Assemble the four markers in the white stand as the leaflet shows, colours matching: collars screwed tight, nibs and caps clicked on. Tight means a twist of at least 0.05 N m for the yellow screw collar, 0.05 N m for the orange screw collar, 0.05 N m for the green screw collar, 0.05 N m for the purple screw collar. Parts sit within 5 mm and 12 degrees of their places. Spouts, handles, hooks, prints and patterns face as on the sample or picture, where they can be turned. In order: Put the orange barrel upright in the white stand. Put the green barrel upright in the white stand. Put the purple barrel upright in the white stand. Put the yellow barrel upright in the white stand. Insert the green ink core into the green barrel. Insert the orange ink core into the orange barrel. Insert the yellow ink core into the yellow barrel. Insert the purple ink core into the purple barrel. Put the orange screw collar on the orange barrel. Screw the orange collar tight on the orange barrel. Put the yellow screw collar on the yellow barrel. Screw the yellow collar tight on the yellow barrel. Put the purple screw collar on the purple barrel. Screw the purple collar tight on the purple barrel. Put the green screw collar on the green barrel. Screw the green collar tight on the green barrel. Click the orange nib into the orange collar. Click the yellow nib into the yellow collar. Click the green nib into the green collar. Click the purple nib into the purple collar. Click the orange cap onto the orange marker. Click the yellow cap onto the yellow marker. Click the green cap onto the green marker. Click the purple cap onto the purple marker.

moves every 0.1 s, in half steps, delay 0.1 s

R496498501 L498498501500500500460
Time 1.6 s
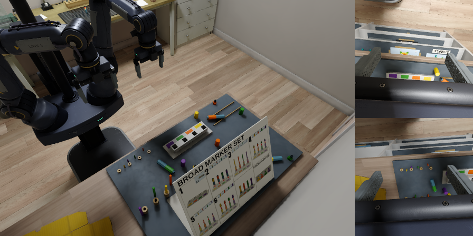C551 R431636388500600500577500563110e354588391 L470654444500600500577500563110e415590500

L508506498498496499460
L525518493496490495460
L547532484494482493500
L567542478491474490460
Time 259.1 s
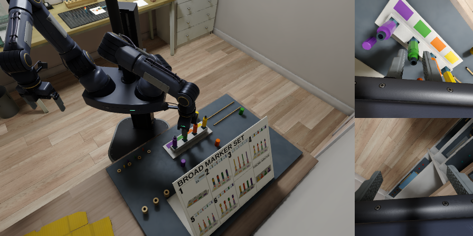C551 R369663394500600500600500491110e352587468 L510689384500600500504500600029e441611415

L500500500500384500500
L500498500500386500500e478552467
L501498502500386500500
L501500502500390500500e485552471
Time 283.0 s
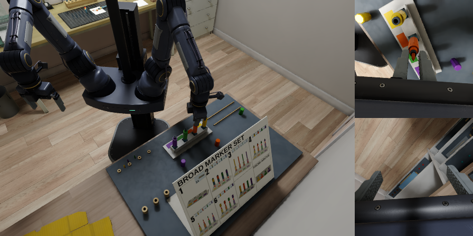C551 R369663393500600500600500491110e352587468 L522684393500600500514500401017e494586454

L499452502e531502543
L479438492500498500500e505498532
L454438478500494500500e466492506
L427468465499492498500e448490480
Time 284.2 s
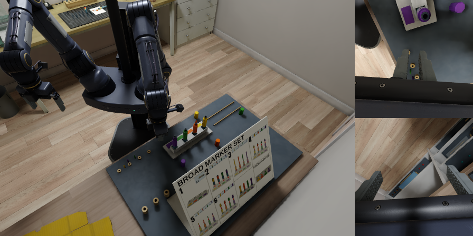C551 R369663394500600500600500491110e352587468 L481685372500600501529500404017e468588440

L402538451498490501500
L404540451498490501500e432542453
L404540449498490501500e430546454
L406540450501490502500e437550456
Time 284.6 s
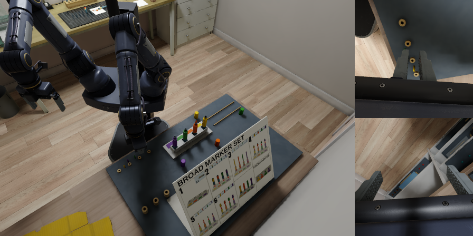C551 R369663394500600500600500491110e352587468 L458695360501600500537500407017e450597428

L414540456501490502500e446548459
L439542470
L468540484498496501500
L493526496
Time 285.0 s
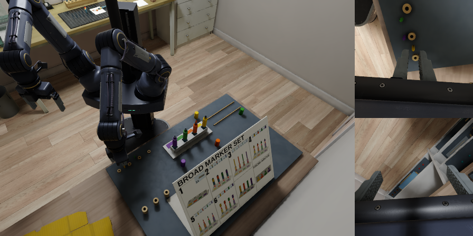C551 R369663393500600500600500491110e352587468 L444704353501600501542500409017e441606421

L500510500
hold
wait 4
L502498501
hold
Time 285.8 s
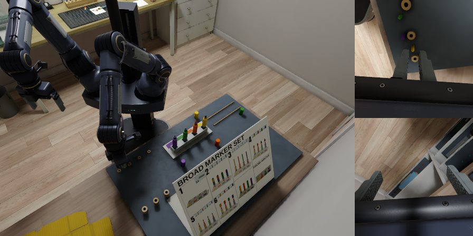C551 R369663394500600500600500491110e352587468 L444705353500600500542500409017e441606420

L502498501
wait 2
L501518504
L499534504
L499540504
L499530502
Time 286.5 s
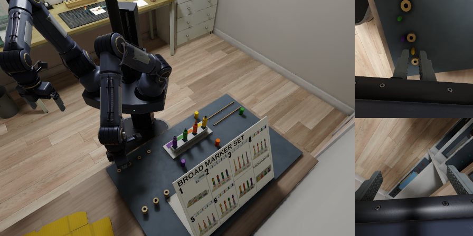C551 R369663394500600500600500491110e352587468 L444710353500600500542500409017e441608418

L501518502
hold
hold
L501498502498500501483
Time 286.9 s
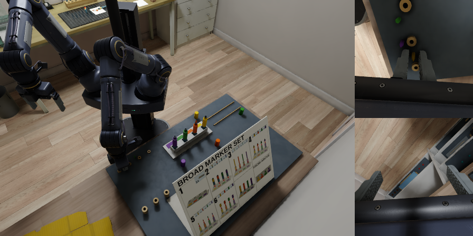C551 R369663394500600500600500491110e352587468 L444713353500600500542500409017e440609417

hold
hold
hold
hold
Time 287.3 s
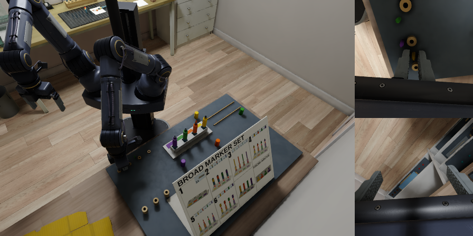C551 R369663394500600500600500491110e352587468 L444713353500600500542499409005e440609417

hold
hold
hold
L501474504
L506448505e504482520
